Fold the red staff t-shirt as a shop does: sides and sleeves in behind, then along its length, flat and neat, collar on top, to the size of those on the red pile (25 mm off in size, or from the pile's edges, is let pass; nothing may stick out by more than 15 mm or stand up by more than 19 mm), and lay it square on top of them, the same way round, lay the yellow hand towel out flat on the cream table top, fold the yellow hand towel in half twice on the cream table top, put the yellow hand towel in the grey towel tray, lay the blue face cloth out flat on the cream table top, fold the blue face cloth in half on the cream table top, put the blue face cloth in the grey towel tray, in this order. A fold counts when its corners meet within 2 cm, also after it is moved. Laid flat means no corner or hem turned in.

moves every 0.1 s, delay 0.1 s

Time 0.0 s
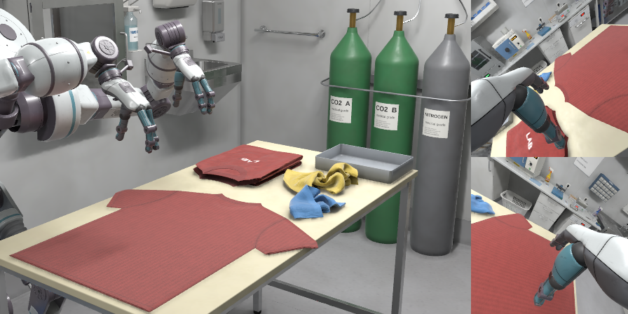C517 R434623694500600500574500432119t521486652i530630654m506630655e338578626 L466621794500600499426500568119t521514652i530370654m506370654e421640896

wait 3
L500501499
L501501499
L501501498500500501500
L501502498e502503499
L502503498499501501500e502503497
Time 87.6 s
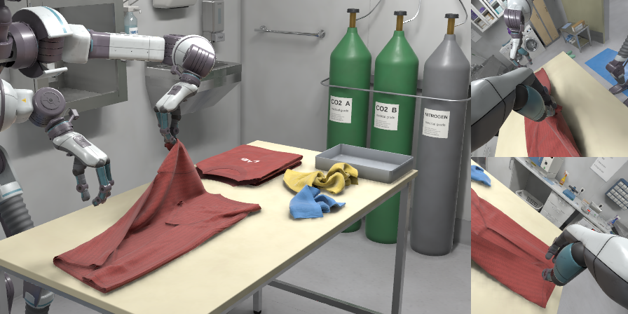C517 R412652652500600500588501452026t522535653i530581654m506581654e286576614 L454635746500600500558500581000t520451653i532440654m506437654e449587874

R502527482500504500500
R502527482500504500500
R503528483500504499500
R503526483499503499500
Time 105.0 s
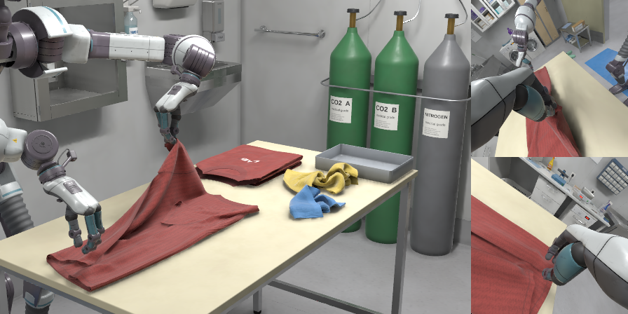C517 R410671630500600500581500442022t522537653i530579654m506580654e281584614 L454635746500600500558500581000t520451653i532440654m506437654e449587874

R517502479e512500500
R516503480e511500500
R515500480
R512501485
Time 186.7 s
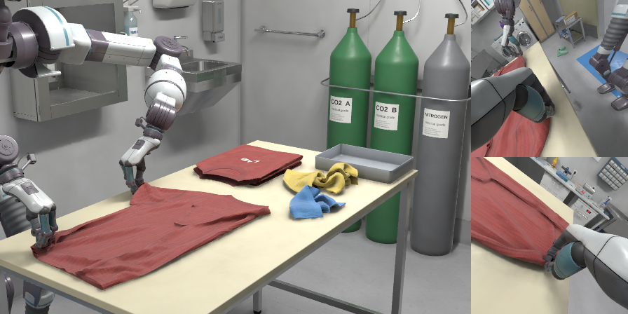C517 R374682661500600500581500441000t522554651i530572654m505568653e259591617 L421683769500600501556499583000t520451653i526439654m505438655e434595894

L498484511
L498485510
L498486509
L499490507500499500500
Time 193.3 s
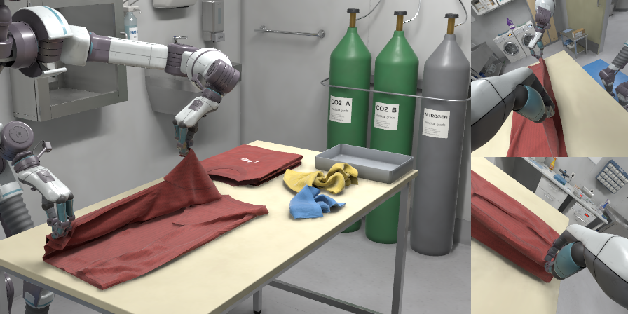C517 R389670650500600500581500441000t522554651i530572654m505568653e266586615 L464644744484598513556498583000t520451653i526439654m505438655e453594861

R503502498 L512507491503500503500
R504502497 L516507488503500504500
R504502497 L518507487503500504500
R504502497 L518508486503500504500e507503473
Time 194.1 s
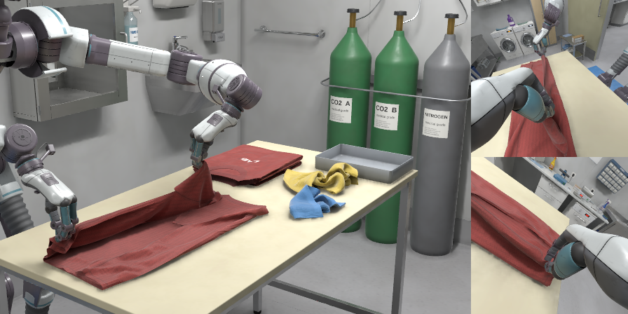C517 R392672648500600500581500441000t522554651i530572654m505568653e269587615 L476652735472594521556498583000t520451653i526440654m505438655e458599840

R504504496 L515518489503500503500
R504504497 L513517491503500503500
R503504498 L511516492503500503500
R503503498 L510516493503500502500
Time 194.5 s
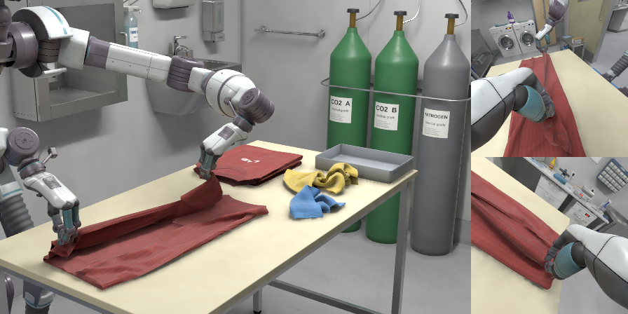C517 R393674646500600500581500441000t522554651i530572654m505568653e270587615 L482659732467591524556498583000t520451653i526440654m505438655e458602831

R503504498 L509516493502500502500
R503505498 L508516494502500503500
R502505498 L508516494503500503500e499503478
R502504498 L506514495503501502500
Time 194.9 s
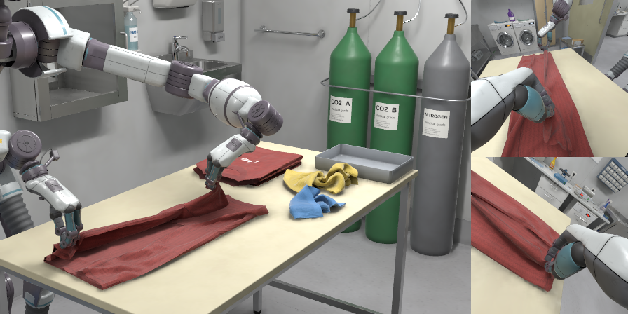C517 R395675645500600500581500441000t522554651i530572654m505568653e271588615 L486665729463589527556498583000t520451653i526440654m505438655e458606821

L505509496502501501500
R501501499 L503506498501500501500
hold
L500501500
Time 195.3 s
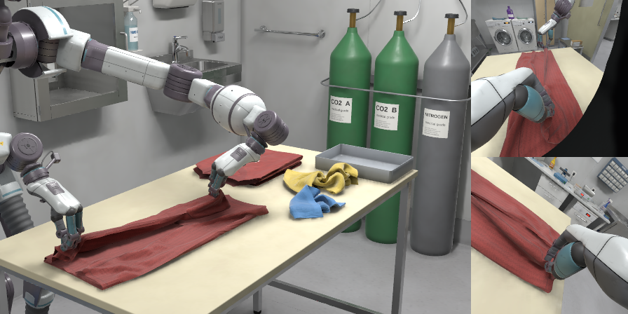C517 R395677645500600500581500441000t522554651i530572654m505568653e272589615 L488670727460586530557498582000t520451653i526440654m505438655e458607814

hold
hold
hold
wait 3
R500501500 L502501499
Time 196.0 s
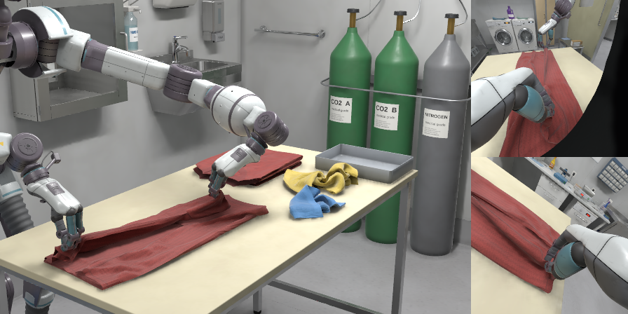C517 R395677645500600500581500441000t522554651i530572654m505568653e272589615 L488670727460587530557498582000t520451653i526440654m505438655e458607814

R501502499 L504502497499500499500
R502503498 L507503495498500497500
R503503497 L510504494498500496500
R504504497 L511505492497500496500
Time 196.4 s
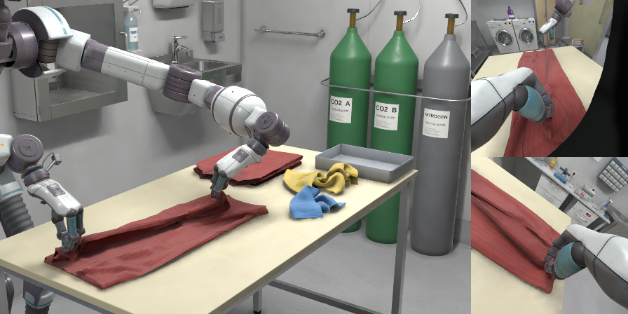C517 R396678644500600500581500441000t522554651i530572654m505568653e272589615 L490671726462588528557498582000t520451653i526440654m505438655e458607812

R504504497e505498499 L512506491497500495500
R504504498 L512505492497499495500
R503503498 L511504493497499496500
R502503498 L508503495498500497500
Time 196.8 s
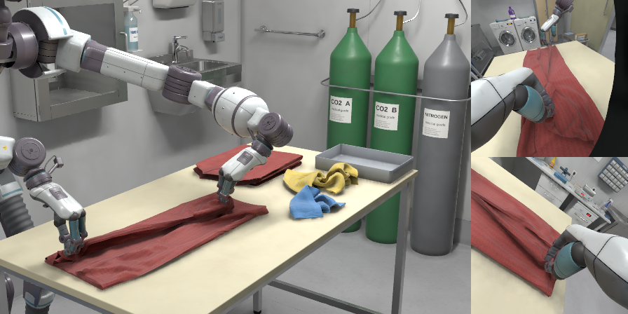C517 R398679643500600500581500441000t522554651i530572654m505568653e274589615 L495674722468591524556498583000t520451653i526440654m505438655e457607809

L505503496498500498500
R501501499 L503501498499500498500
hold
R500500500 L500500500
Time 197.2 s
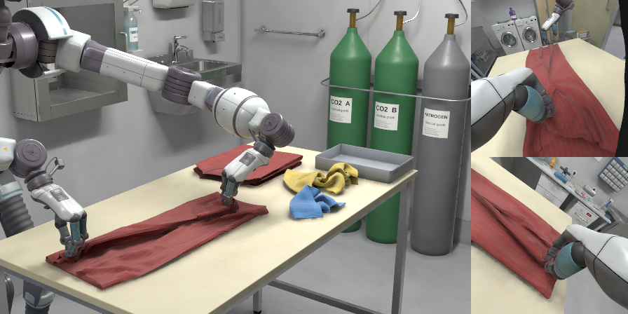C517 R398680643500600500581500441000t522554651i530572654m505568653e275589615 L498675721471593522556498583000t520451653i526440654m505438655e457607807

hold
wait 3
L499499501500500501500
R499498501 L496494503501500502500e501495502
R497496502 L492489505503500504500e501493505
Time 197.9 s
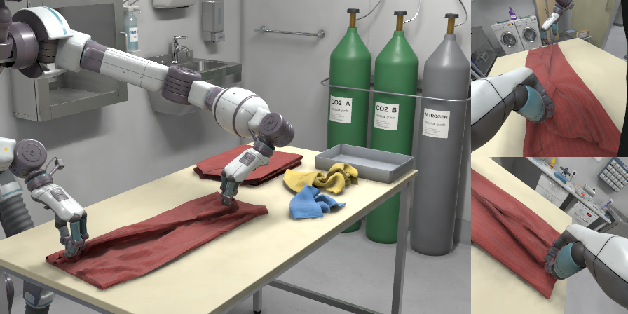C517 R398680643500600500581500441000t522554651i530572654m505568653e275589615 L497675721470593522556498583000t520451653i526440654m505438655e457607807

R495492503 L486480509504500505500
R493492504 L480477513505500507500
R494489505 L478473515504499506500
R494491505 L477475515503499505500
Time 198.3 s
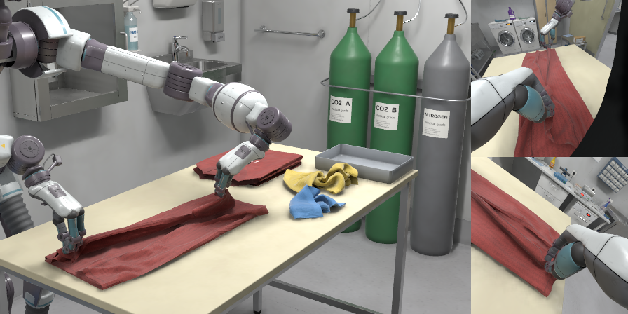C517 R396677644500600500581500441000t522554651i530572654m505568653e273588615 L491667725464589528556497583000t520451653i526440654m505438655e458605812

R494492505 L477477516e502493531
R494493505 L476479516501500502500e501493532
R494494504 L475481517e500494533
R493496505 L475483517e499496532
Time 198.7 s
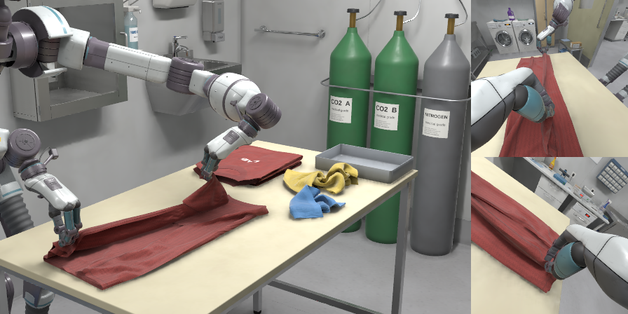C517 R394674646500600500581500441000t522554651i530572654m505568653e270587615 L481657731460587530556497583000t520451653i526440654m505438655e459602826

R493496505 L476486517e498496530
R494497504 L477490516e497497527
R494498504 L479496515e496499524
R494499505 L480499514e496500522
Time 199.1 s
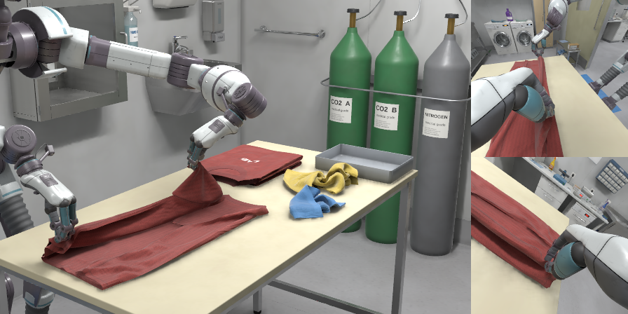C517 R391672648500600500581500441000t522554651i530572654m505568653e268586615 L470651738460587530556497583000t520451653i526439654m505438655e458600839

R494500504 L480500513e495500521
R494499504 L480500513e495500520
R495498504 L482500513e495500519
R495500504 L484502511e496500516
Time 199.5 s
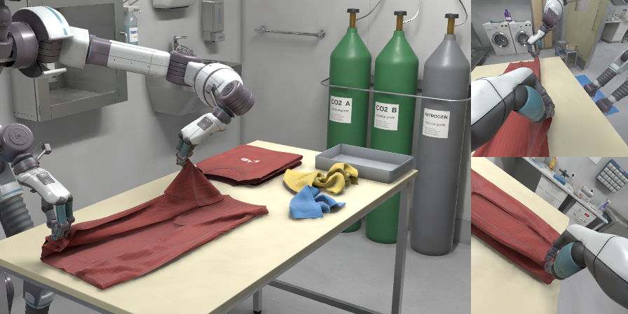C517 R388671650500600500581500441000t522554651i530572654m505568653e266586616 L462651744460587530556497583000t520451653i526439654m505438655e456600849

R497500502 L489500507
R498500501 L493500504
L497500502
hold
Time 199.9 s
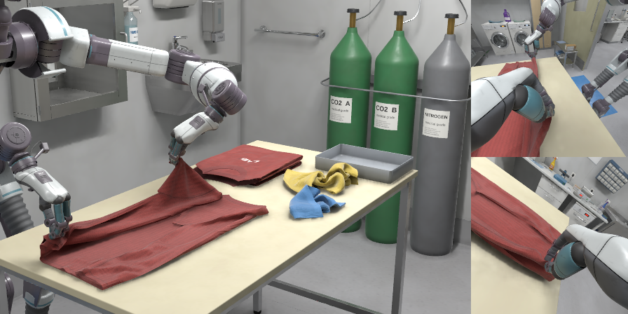C517 R386671651500600500581500441000t522554651i530572654m505568653e265586616 L456651748460586530556497583000t520451653i526439654m505438655e455600854

hold
hold
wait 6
R499500500 L498500502
R499500501 L495500505
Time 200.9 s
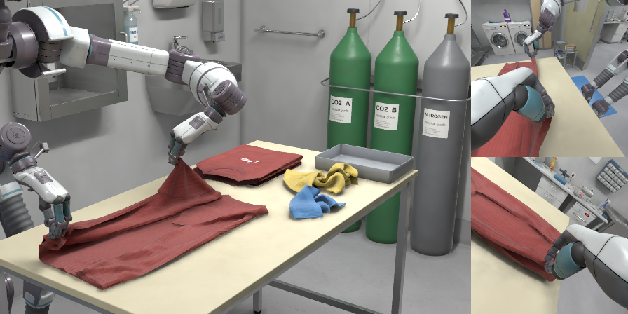C517 R386671651500600500581500441000t522554651i530572654m505568653e265586616 L456651748459586530556497583000t520451653i526439654m505438655e455600854

R498500502 L490500508
R498500502 L486500510
R497500502 L483500512
R497501502 L482500514
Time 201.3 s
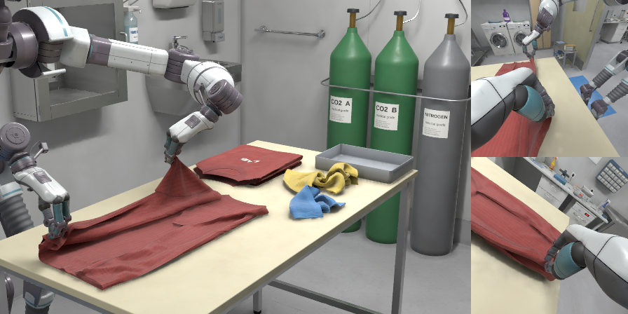C517 R386671651500600500581500441000t522554651i530572654m505568653e264586616 L452651751460586530556497583000t520451653i526439654m505438655e453599858

R497501503 L482499514
R497500503 L482499514e494494517
R497500502 L483500512e495494515
R497501502 L486500511
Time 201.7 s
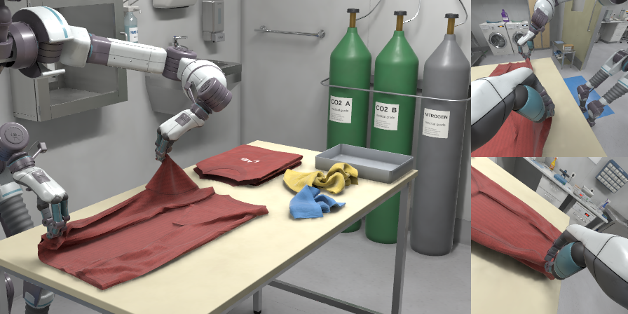C517 R384672653500600500581500441000t522554651i530572654m505568653e263586616 L444651757460586530556497583000t520451653i526439654m505438655e450598866

L489501508
R499500501 L493500505
L497500502
hold
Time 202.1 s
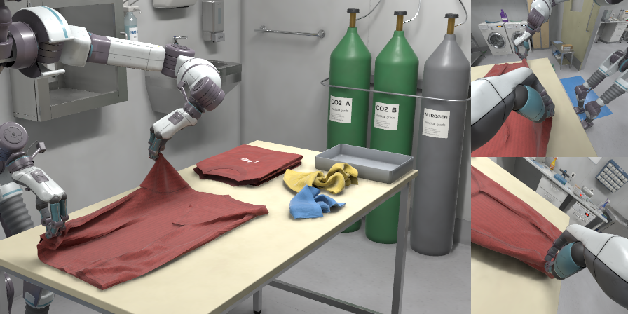C517 R384672653500600500581500441000t522554651i530572654m505568653e263587616 L439651760460586530556497583000t520451653i526439654m505438655e449597871

L500500500499501500500
L500500500
L500500500500500500500
hold
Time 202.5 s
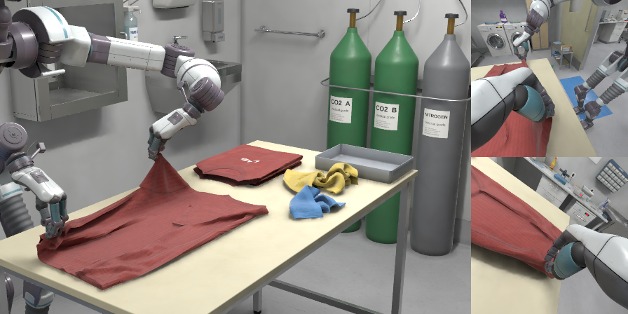C517 R383672653500600500581500441000t522554651i530572654m505568653e263587616 L439651761460587530557498582000t520451653i526439654m505438655e449597871

hold
hold
R501500499 L504498497
L509497494
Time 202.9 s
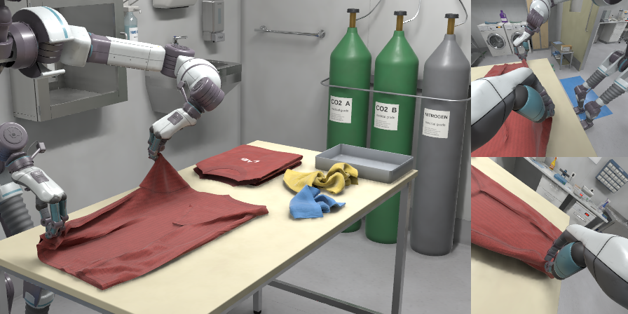C517 R383672653500600500581500441000t522554651i530572654m505568653e263587616 L439651761460587530556498583000t520451653i526439654m505438655e449597871

R502500498 L515497489
R503500498 L519497486501500500500
R503500497 L522496483
R503500497 L523497483e509499478
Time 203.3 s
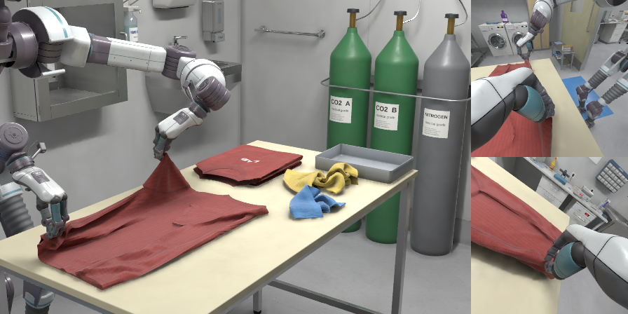C517 R384672653500600500581500441000t522554651i530572654m505568653e263587616 L445650756460586530556498583000t520451653i526439654m505438655e451598865

R504499497 L524499483
R505499497 L524501483
R505499496 L524503482
R506500495 L526503481
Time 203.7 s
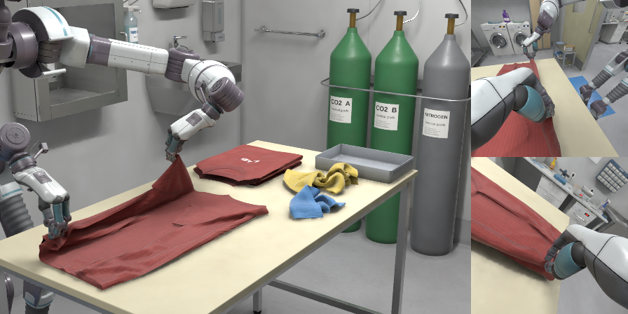C517 R386672651500600500581500441000t522554651i530572654m505568653e264587616 L455649749459586530556498583000t520451653i526439654m505438655e454599855

R507500495 L525505481
R507501495e506497499 L524508482e505501475
R507501495 L522510484e505499475
R507502495 L521511486
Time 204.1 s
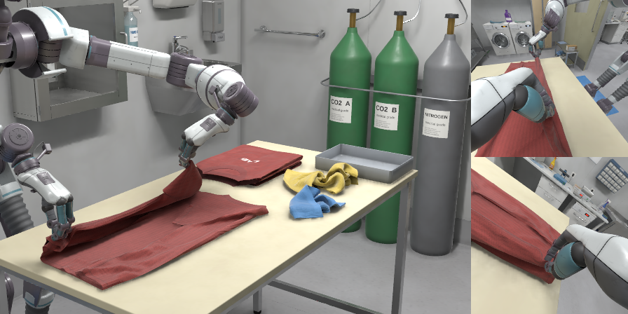C517 R389672649500600500581500441000t522554651i530572654m505568653e266586615 L466652741459586530556498583000t520451653i526439654m505438655e457601843

R506503496 L518513487
R505503496 L516513488
R505503496 L515513489
R504504496 L513515490
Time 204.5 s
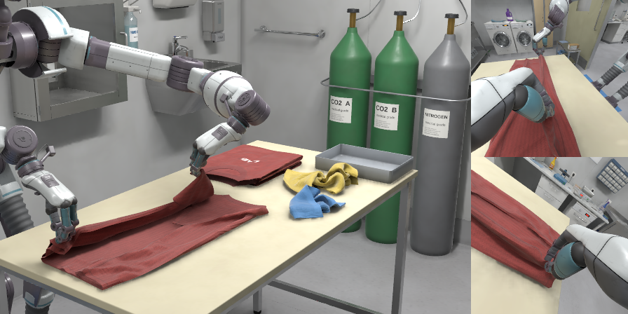C517 R392673647500600500581500441000t522554651i530572654m505568653e269587615 L474657735459586530556498583000t520451653i526439654m505438655e458602833

R504504497 L511515492
R504504498 L510514493
R504504498 L510513494
R504504498 L508514494
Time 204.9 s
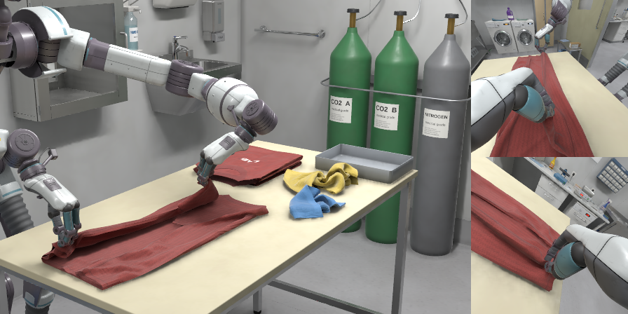C517 R393675646500600500581500441000t522554651i530572654m505568653e270587615 L480663732459586530556498583000t520451653i526439654m505438655e458605826

R503504497 L507514494
R503505497 L507514494
R503505498 L506512496
R502504498 L505511497e500500492
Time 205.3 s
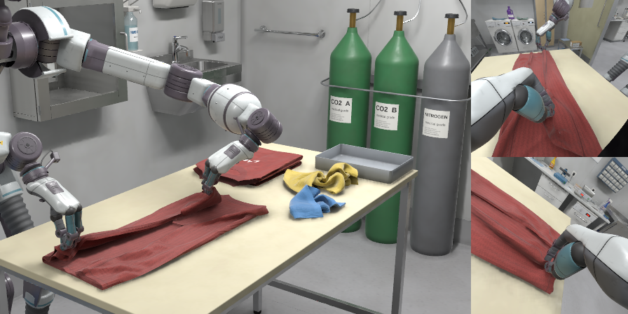C517 R395677645500600500581500441000t522554651i530572654m505568653e272588615 L483669729459586530556498583000t520451653i526439654m505438655e458608819

R501503499 L504508497
R501502499 L503504498
L501502499
hold
